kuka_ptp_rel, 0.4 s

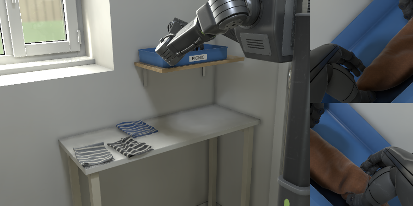R joints 50 16 -29 75 28 -67 14, 694 -129 1164, 15 11 -98, 96 20 17, 36, tips 13 15 105, 17 64 105, 3 64 105, -10 64 102, -23 66 92. L joints 59 9 -50 69 23 -66 38, 691 14 1162, 16 -9 -98, -98 13 -17, 36, tips 12 -15 105, 18 -64 106, 3 -64 105, -11 -64 103, -23 -66 92. Torso joints 940. Base. Camera -695 891 1420, 84 -47 -29, -49 -87 -3

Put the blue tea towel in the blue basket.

R: PTP_REL {A1 0.23, A2 -0.05, A3 0.01, A4 0.01, A5 0.04, A6 -0.24, A7 0.03}
R: GRIP(43.9)
R: SET_thumb({thumb_x -0.3, thumb_y -2.0, thumb_z 0.2})
R: SET_index({index_x 0.0, index_y 1.7, index_z 0.0})
R: SET_middle({middle_x 0.0, middle_y 2.9, middle_z 0.0})
R: SET_ring({ring_x 0.0, ring_y 2.8, ring_z 0.0})
R: SET_little({little_x 0.1, little_y 2.5, little_z 0.1})
L: PTP_REL {A1 0.21, A2 0.15, A3 0.16, A4 0.30, A5 0.23, A6 -0.39, A7 -0.14}
L: GRIP(42.9)
L: SET_thumb({thumb_x -0.1, thumb_y 1.7, thumb_z 0.0})
L: SET_index({index_x 0.0, index_y -0.9, index_z 0.0})
L: SET_middle({middle_x 0.0, middle_y -1.9, middle_z 0.0})
L: SET_ring({ring_x 0.0, ring_y -1.8, ring_z 0.0})
L: SET_little({little_x -0.1, little_y -1.8, little_z 0.0})
